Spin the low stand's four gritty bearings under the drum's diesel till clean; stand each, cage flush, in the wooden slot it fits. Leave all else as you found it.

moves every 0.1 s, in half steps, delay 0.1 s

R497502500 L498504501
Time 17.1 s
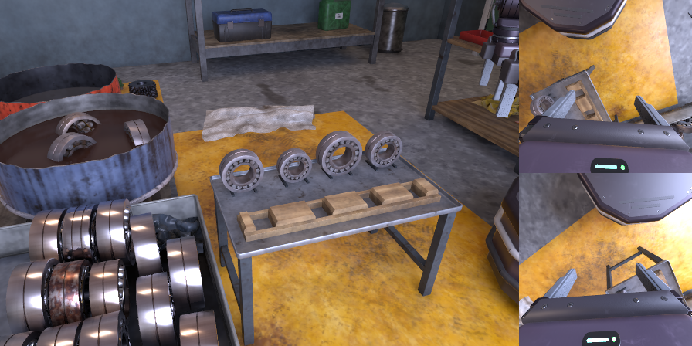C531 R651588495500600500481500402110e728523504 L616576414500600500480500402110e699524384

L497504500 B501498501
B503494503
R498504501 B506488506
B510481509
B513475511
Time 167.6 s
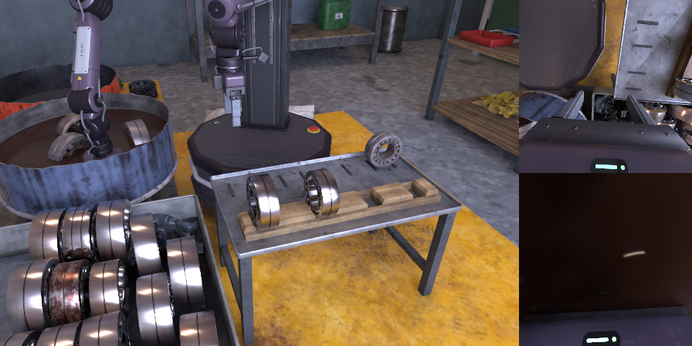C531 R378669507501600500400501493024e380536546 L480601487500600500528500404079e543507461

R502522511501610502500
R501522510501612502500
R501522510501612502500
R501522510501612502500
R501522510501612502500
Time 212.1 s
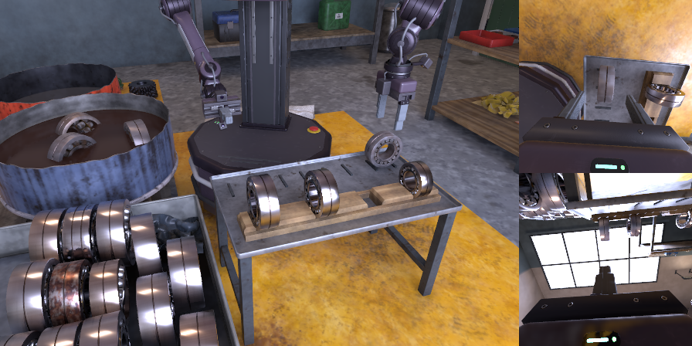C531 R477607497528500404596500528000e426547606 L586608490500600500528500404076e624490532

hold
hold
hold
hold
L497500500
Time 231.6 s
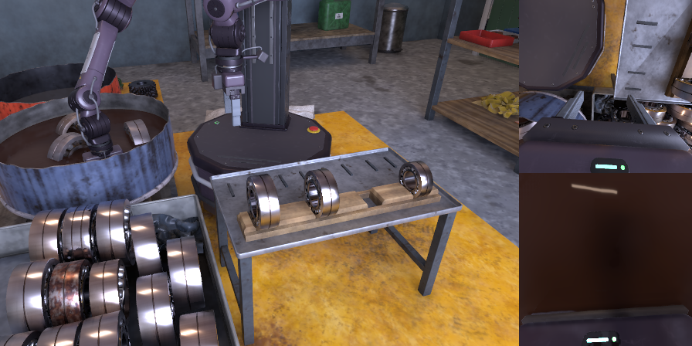C531 R378669507500600499572501569029e387545558 L480601487500600500528500404080e542506461

R502520506503388503500
R501518507503388503500
R502518509501386502500
R502518509501386502500
R502518509501388502500
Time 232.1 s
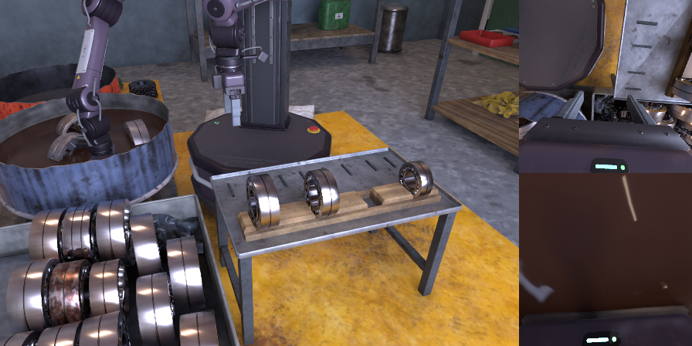C531 R378669507501600499476501597029e382540552 L480601487500600500528500404080e542506461

R502518509500388503500
R502518509500386503500
R502518509500386503500
R502518509500388503500
R502518509500396503500
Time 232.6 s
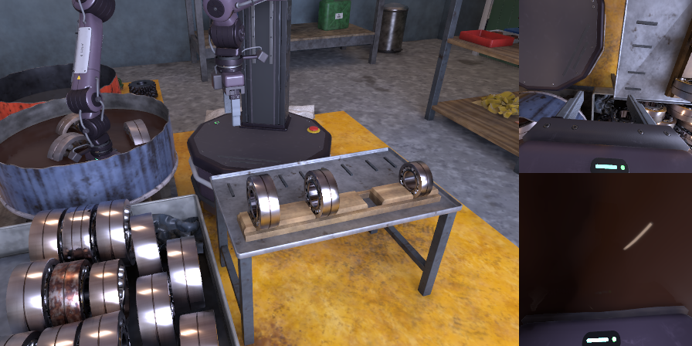C531 R378669507501600500404501528029e380536546 L480601487500600500528500404080e542506461

R501518510500434503500
R501518510500474503500
hold
R501518510
hold
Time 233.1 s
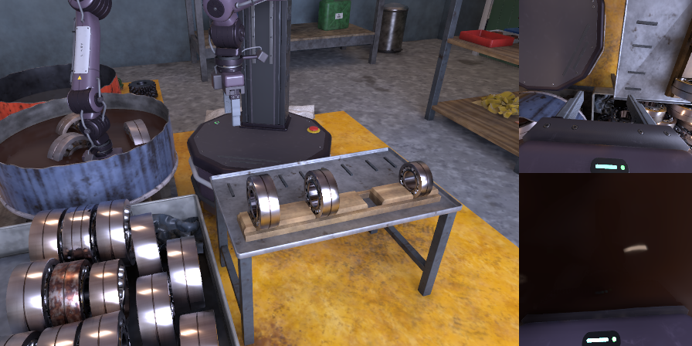C531 R378669507501600500401501490029e380535544 L480601487500600500528500404080e542506461

hold
R501518510500544503500
R501518510500590503500
R501518510500610503500
R501518510500612503500
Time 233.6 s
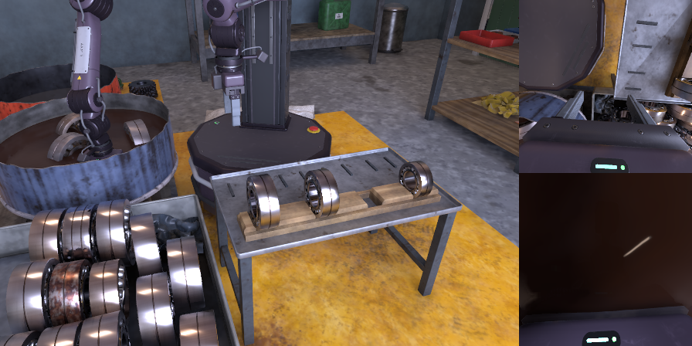C531 R378669507501600500402501522029e380536546 L480601487500600500528500404080e542506461

R501518510501612502500
R501518510501612502500
R501518510501612502500
R499518511501614502500
R499518511501614502500
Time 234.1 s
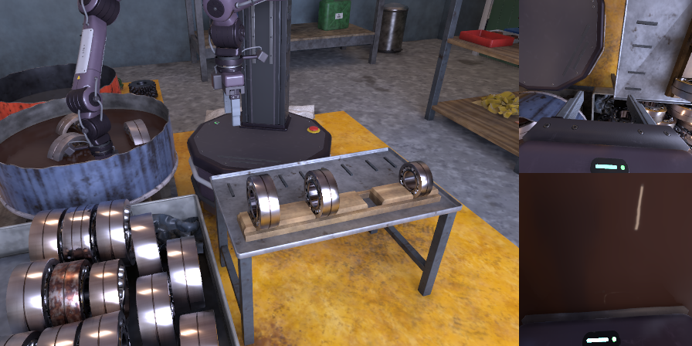C531 R378669507500600499479501598029e383541553 L480601487500600500528500404080e542506461

R499518511501612502500
R501518513501612502500
R501518513501612502500e519520515
R501518513500612500500
R502518514500614500500
